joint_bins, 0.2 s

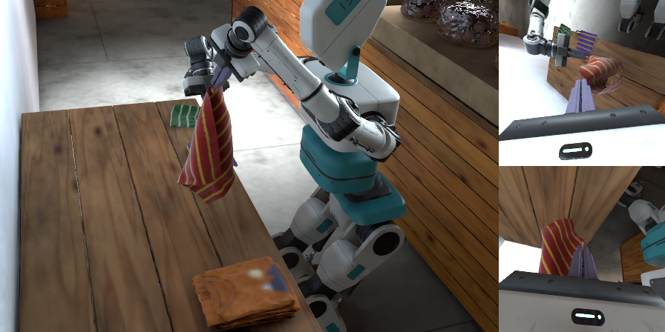R joints 94 31 -68 89 -62 81 -38, 458 6 1042, -8 65 -76, -99 -17 -4, 2. L joints 126 31 -78 53 -50 104 -107, 494 132 1256, 9 -61 -78, -44 68 -59, 2. Torso joints 261. Base. Camera 864 1447 1864, -29 -80 -53, -95 30 6

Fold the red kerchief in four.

138 131 126 132 125 137 138 1 129 136 127 143 129 123 148 6 128 128 128 128
